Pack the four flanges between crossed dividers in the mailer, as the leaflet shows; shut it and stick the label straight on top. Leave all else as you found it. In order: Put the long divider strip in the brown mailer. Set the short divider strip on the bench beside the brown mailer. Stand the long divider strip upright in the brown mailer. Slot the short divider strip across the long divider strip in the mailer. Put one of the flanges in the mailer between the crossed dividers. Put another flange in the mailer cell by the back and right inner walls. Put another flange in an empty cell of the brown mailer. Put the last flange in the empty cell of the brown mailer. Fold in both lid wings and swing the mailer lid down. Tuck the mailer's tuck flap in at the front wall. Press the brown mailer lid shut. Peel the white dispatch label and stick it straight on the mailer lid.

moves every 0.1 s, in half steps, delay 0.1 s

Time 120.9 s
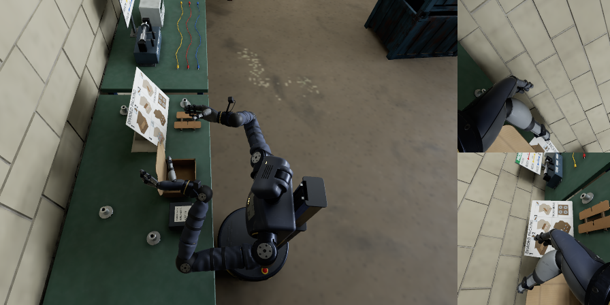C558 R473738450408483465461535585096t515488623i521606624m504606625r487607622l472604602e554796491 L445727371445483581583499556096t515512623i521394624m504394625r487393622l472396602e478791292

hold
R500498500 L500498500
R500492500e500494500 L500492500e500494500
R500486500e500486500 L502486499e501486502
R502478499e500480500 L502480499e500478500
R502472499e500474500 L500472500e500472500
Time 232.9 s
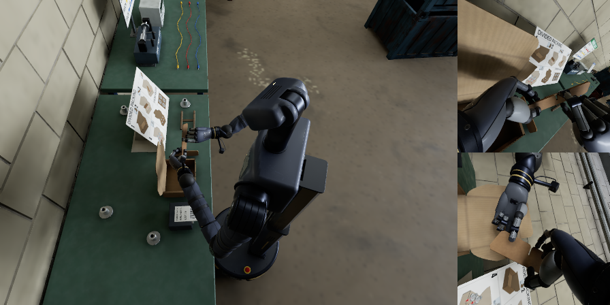C558 R465768434406528520466438429029t515517609i516577610m506545563r490543556l478542551e582736479 L463778421529534589595482476005t515462624i524443625m507443625r490460566l479461560e513767302

Lt500495500i500505500m500504500
Lt500498500i500501500m499500500
Lt500493498i499502499m500501499l500500499
Lt501488496i499504498m499504498r500500497l500500497
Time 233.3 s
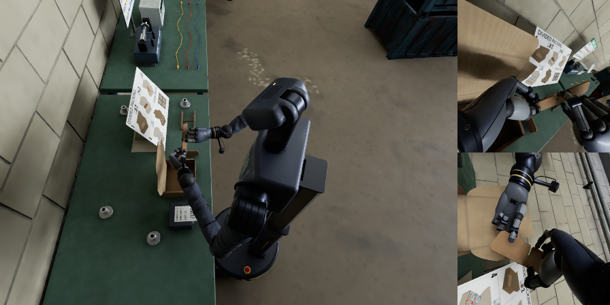C558 R465768434406528520466438429029t515517609i516577610m506545563r490543556l478542551e582736479 L463778421529534589595482476001t515461625i524445626m506445626r490460566l479461560e513767302

Lt501486494i498507497m500506497l501500497
Lr500500497
Lt501487495i498508497m500507497r500500497l501499497
Lr500500497
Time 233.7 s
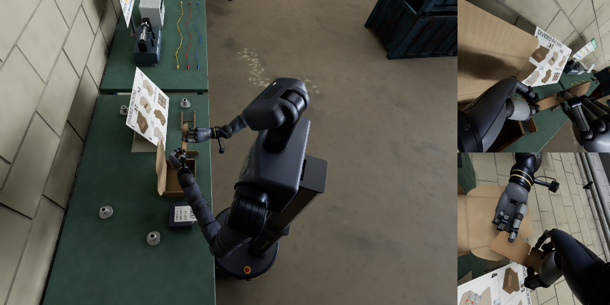C558 R465768434406528520466438429029t515517609i516577610m506545563r490543556l478542551e582736479 L463778421529534589595482476000t515459624i524446625m506445625r490460563l479461557e513767302

Lr500500497
Lr500500497l500500498
Rt501506499i500495499
Rt500502500i500498500 Lr500499497l500500498
Rt500499501i500501501
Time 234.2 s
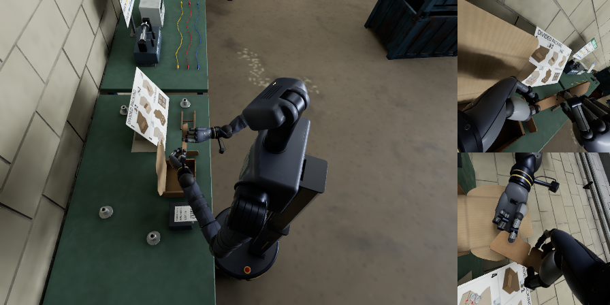C558 R465768434406528520466438429029t515517609i516577610m506545563r490543556l478542551e582736479 L463778421529534589595482476000t515459624i523446625m507446625r491459558l479460553e513767302

Rt499498503i500502504
Rt499497506i500503506 Lr499499499l500499499
Rt500497506i500504507
hold
Ri500501502 Li499506498r500499499l500499499
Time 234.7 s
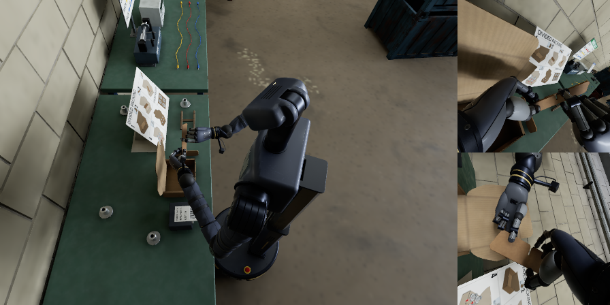C558 R465768434406528520466438429034t514514615i516581618m506545563r490543556l478542551e582736479 L463778421529534589595482476000t515459624i523446625m507446625r490458557l478459552e513767302

Rt500497501i499502500m500499505r500498504l500498504
Rt500496501m500498507r500499504l500499503
Ri499503500m500498508r500498507l501498506
R507498499t500497500m500500506
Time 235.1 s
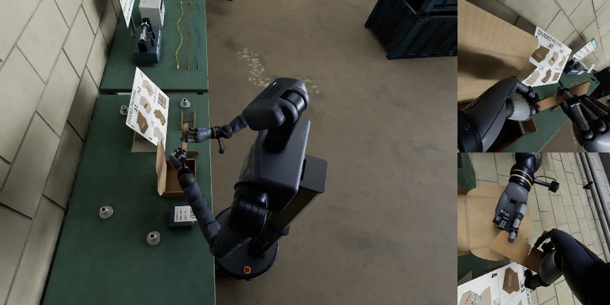C558 R465768434406528520466438429038t515510617i515583618m506543568r490541559l478540554e582736479 L463778421529534589595482476000t515459624i524446625m507446625r490458556l478458551e513767302

R518494496i500501500m500501504r500500504l500500503
R541488494m500501503r500500502l500500502
R559480497r500500502l500500502 L500500497
R560480522 L499502493494498502500
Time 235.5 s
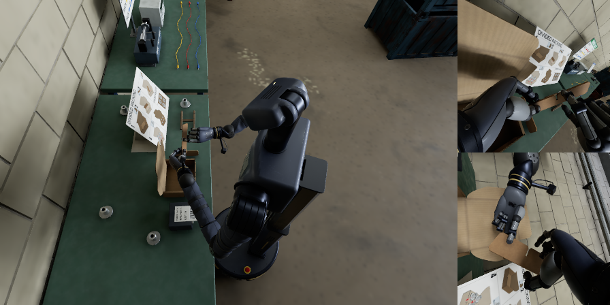C558 R471766434406528520466438429041t515508617i515585618m506543574r490541564l478540558e587731481 L463778421529534589595481476000t515459624i524446625m507446625r490458556l478458551e513767302

R546484545500498500500r500500502 L497504487488496504500
R521492552501494494500 L497508477482494506500e511502494
R499500544503490488500 L495512468475492510500e503500488
R485510530505486481500 L494514464470492511500e494498482
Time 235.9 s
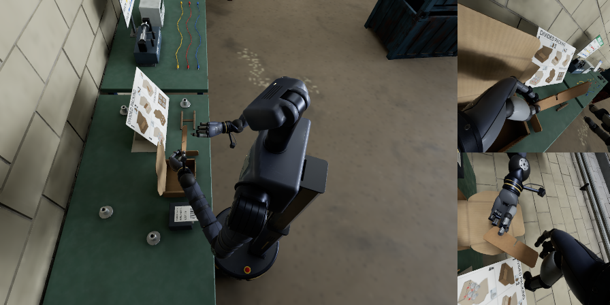C558 R478763442407531517467440428041t515508617i515585618m506543574r490541566l479539559e588718488 L462780417524544586597483481000t515459624i524446625m507446625r490458556l478458551e514768301

R481520518509484475500 L495514461469492509500e485496481
R484530512515486473500 L495512461469492509500e482494481
R490536513518488471500 L495514461469492512500e490496487
R495534507519492470500 L496514462469492512500e499498496
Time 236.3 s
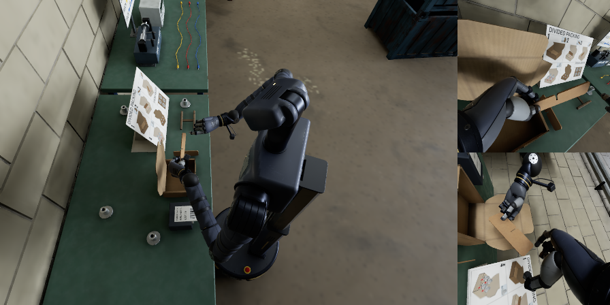C558 R475769446412546511465452420041t515508617i515585618m506543574r490541566l479539559e584713491 L460783408515564575599487491000t515459624i524446625m507446625r490458556l478458551e512767298

R497528500518494468500 L498514461467492510500e503502500
R499522486517492466500 L498514461467492510500e502502503
R500516474515490468500 L498514461470492511500e502502503
R498512468512490467500 L496516462470490511500e502500503
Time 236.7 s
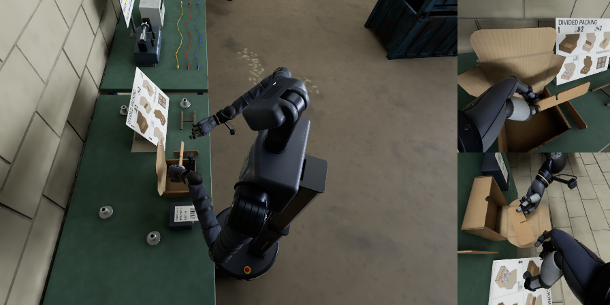C558 R475776445424564514461473412041t515508617i515585618m506543574r490541566l479539559e583715491 L459787399505581559600494499000t515459624i524446625m507446625r490458556l478458551e512767298

R500510467510490467500 L496516462470490511500
R498508468507488467500 L497516464470492511500
R495510471506486465500 L496516465470494511500
R494512477503484465500 L496514472476494509500t502487495i498507497r500499500
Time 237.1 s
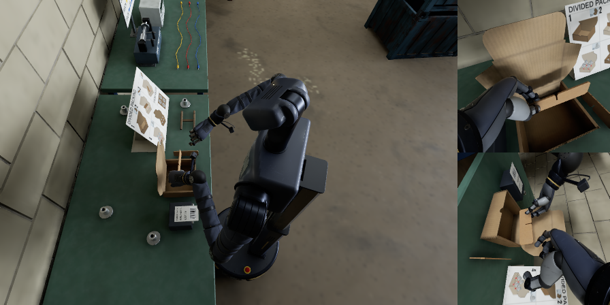C558 R475778438441579513464488408041t515508617i515585618m506543574r490541566l479539559e578723489 L458791390495592540600503506000t515459624i524446625m507446625r490458556l478458551e513767298

R494516482501482466500 L496508482485496504500
R491518489500480467500 L501504492493498501500
R491522495498480468500 L500502497
R491526502495478468500
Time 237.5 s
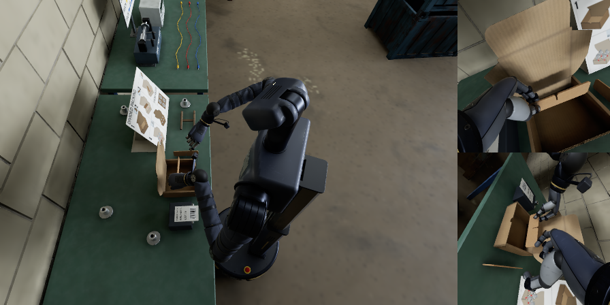C558 R475782435458590508473496404041t515508617i515585618m506543574r490541566l479539559e569727488 L458792386491595531599506508000t515459624i523446625m507446625r490457556l478458551e513767299

R491528507494478469500
R490530513495478471500
R490534516495478471500
R489536519493476472500
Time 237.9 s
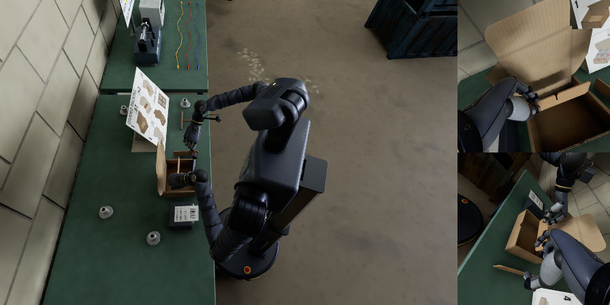C558 R473788436479598500488497401041t515508617i515585618m506543574r490541566l479539559e557731485 L458793386491595530599506508000t515459624i523446625m507446625r490457556l478458551e513767299

R490534520493478475500
R492526516495482481500
R496518511497488487500
R499508506
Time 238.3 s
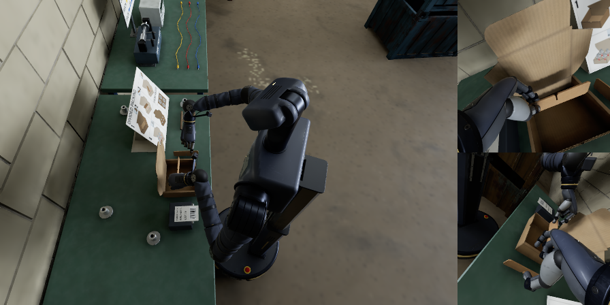C558 R472795440497600493503493400041t515508617i515585618m506543574r490541566l479539559e545735480 L457793386491595530599506508000t515459624i523446625m507446625r490457556l478458551e513767299

R500502503502498499500
hold
hold
Ri500501500
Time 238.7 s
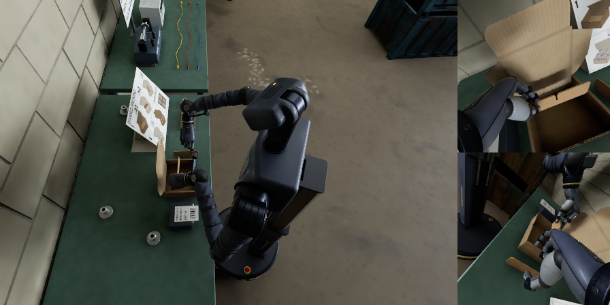C558 R472796440500600493506493400041t515508617i515585618m506543574r490541566l479539559e542735479 L458792386491595531599506508000t515459624i523446625m507446625r490457556l478458551e513767299

Rt501498502i501504502m500500504
Rt501492506i503510506m499505522
Rt501486507i505514507m499528544
Rt495484504i506515504m500552545
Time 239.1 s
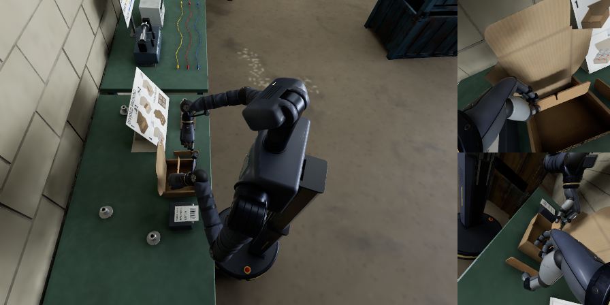C558 R472796440500600493506493400050t516503621i517592623m506544587r490541566l479539559e542735479 L458793386491595531599506508000t515459624i523446625m507446625r490457556l478458551e513767299

Rt501488501i506508501m501553528
Ri504505499m502539509
Rt502497499m501519500
hold
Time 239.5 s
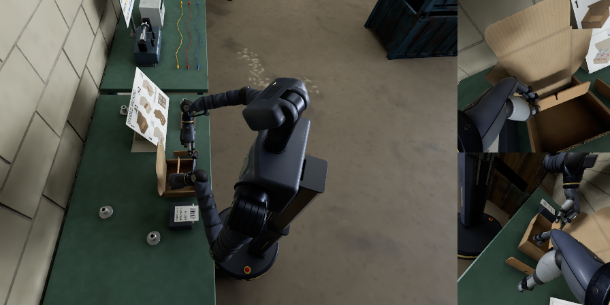C558 R472796440500600493506493400096t516489623i523605624m506604626r490541566l479539559e542735479 L458793386491595531599506508000t515459624i523446625m507446625r490457556l478458551e513767299

Rt499499500
hold
hold
hold
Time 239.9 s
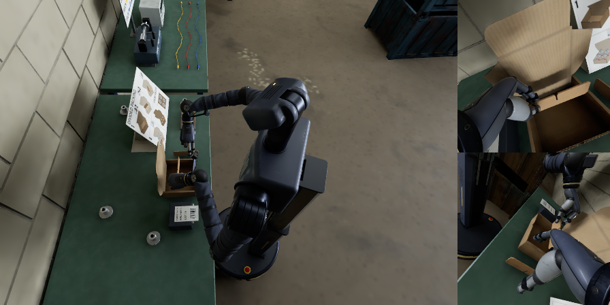C558 R472796440500600493506493400096t515488623i524606624m506607625r490541566l479539559e542735479 L458793386491595531599506508000t515459624i523446625m507446625r490457556l478458551e513767299

Rt500505501i500492501m500494500 L500512500500498497500
Rt500511501i500485501m500487500 L503526500502496493500
Rt500511501i500486501m500487500 L503538500502496493500
Rt500513500i500488500m500487500 L503544500502498496500
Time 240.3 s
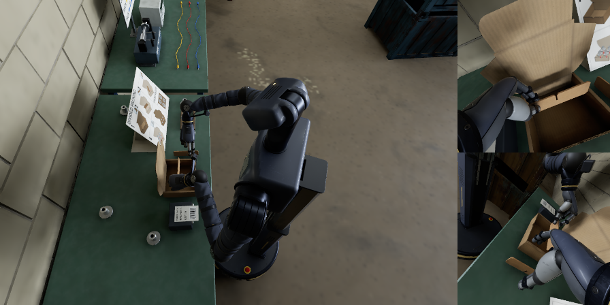C558 R472796441500600493506493400082t515497624i523592625m506596625r490541566l479539559e542735479 L458797386494595531599503510000t515459624i523446625m507446625r490457556l478458551e514768299

Rt500512500i500488500m500488500 L500550500e502500493
Rt500513500i500489500m500488500 L500552500
R500502500t500513500i500489500m500488500 L499544498
R500506500t500512500i500488500m500488500 L502532499
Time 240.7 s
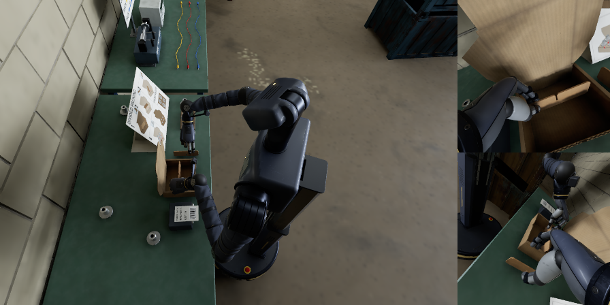C558 R472796440500600493506493400057t515510624i523580626m506583625r490541566l479539559e542735479 L458807387495595532599502511000t515459624i523446625m507446625r490457556l478458551e515768298

R502510499t500510500i500488500m500488500 L500520500
R502510499t500509500i500492500m500488500 L500512500t502487496i499506498m499507497
R500512500t500509500i500494500m500495500 L502510499
R497512500t500503500m500495500 L502510499500500497500
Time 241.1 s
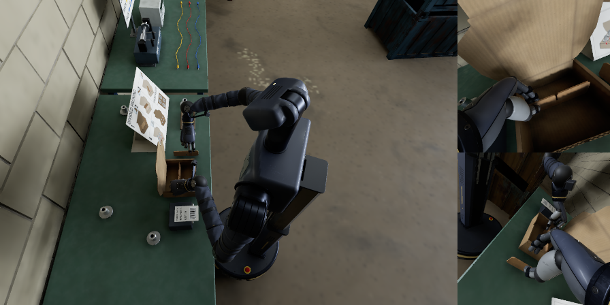C558 R472799440500600493506493400029t515523624i523567626m506568625r490541566l479539559e542736478 L458810387494595531599503511000t515459625i524446625m507446625r490457556l478458551e516768298

R497512500t500503500
R500510500i500498500m500499500
R500506500t500507499i500496499m500498499r500500499
Rt500502500i500499500m500499500
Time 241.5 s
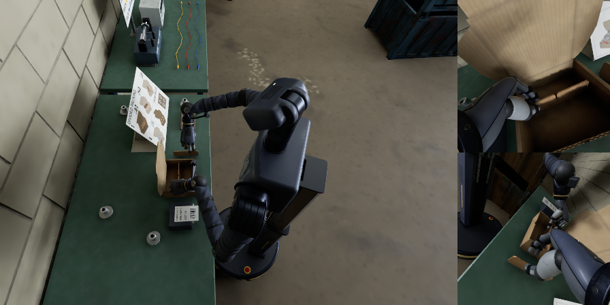C558 R472801440500600493506493400024t515526624i523565626m506566625r490541566l479539559e542736478 L458810387494595531599503511000t516459625i524446626m506446625r490457556l478458551e516768299

Rt500501500i500501500r500499500
hold
R498502501t500503500i500498500m500497500
R498512501t500504499m500499499 L502508499
R498526501t500503500m500498500 L502506499
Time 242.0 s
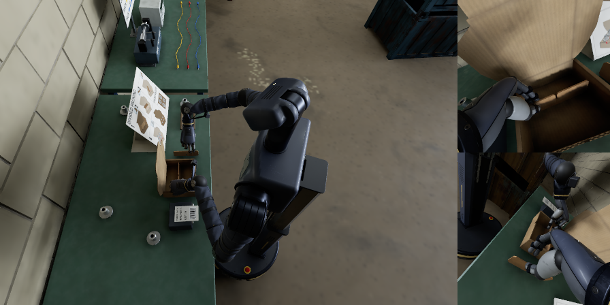C558 R472801440500600493506493400019t515529624i523564626m506564625r490540566l479539559e542737477 L458810387494595531599503511000t516459625i524446626m506446625r490457556l478458551e516768299

R498534501500498500500t500503499i500498499m500498499 L502504499
R497534500t501508498i500496499m500496499r500500498l500500498 L502502499
R499528498500498500500t500501500i500499500m499500500r500501500l501500500
R500522500t500505499i500497500m500499500r500501498l500500499
